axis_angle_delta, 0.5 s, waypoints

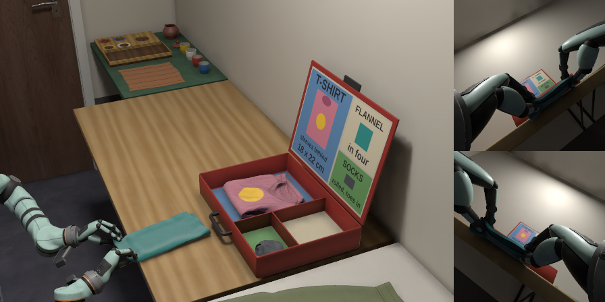R 563 -50 798, 82 38 -43, 44 7 90, 0, tips 13 29 105, 18 42 105, 3 43 106. L 548 40 799, 82 -37 -43, -44 6 -90, 0, tips 13 -29 105, 18 -41 105, 3 -39 106. Base. Camera 352 -1330 1882, 31 80 -51, 93 -38 -2

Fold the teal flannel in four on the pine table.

right position: 0.7 -0.2 5.0; rotation: 0.02 1.00 0.01 8.3; gripper: 0.0; thumb: 0.6 4.1 -2.5; index: -0.4 -2.7 -1.6; middle: 0.1 -1.5 -0.9
left position: 1.3 0.1 5.2; rotation: -0.01 1.00 -0.01 8.2; thumb: 0.6 -4.0 -2.4; index: -0.4 2.7 -1.7; middle: 0.2 1.5 -0.9
base: 0.0 0.0 0.0
